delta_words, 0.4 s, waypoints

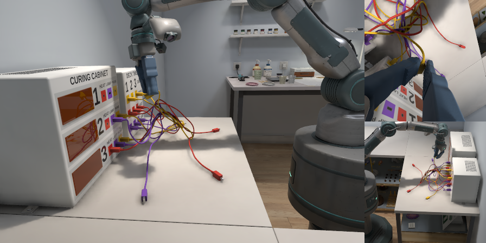R -93 113 678, 13 97 -19, 54 -23 -81, 12. Base. Camera 314, -1 30 96, 100 3 0

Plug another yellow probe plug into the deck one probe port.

R left 24 up 9 away 4 tipnear 10 cw 24 tipleft 10 close 12 B500500500
